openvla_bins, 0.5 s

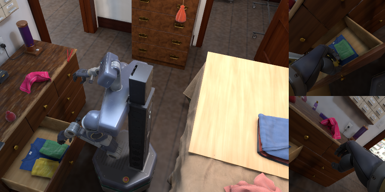R -499 -112 1821, -45 52 73, -87 -45 -21, 29, tips 15 25 124, 21 69 125, 4 69 125, -13 69 122, -28 71 110. L -540 314 1699, 4 68 74, 95 19 -23, 21, tips 15 -29 124, 21 -65 125, 4 -66 125, -12 -66 121, -28 -68 110. Base. Camera 1749, 4 -66 -75

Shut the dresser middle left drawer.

128 128 128 128 128 128 76 128 128 128 128 128 128 128 128 128 128 128 128 128 128 128 182 153 132 132 117 138 27 128 125 128 128 131 128 128 133 128 128 133 128 128 133 128 128 128 128
